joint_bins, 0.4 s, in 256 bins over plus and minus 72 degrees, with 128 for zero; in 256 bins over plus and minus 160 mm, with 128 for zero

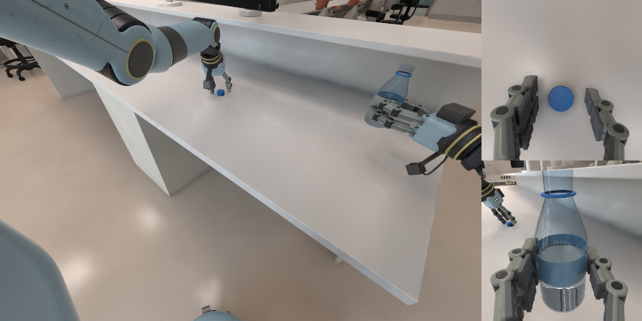R joints 40 -11 42 86 -57 -101, 659 82 130, 42 91 -1, 91 -42 0, 48. L joints 45 30 40 18 -60 9, 632 600 22, 40 23 -89, 50 -86 0, 52. Torso joints 447. Camera 135 55 343, 54 48 -69, 66 -75 0

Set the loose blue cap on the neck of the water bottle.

128 128 128 128 128 128 87 130 128 124 128 130 127 128 128
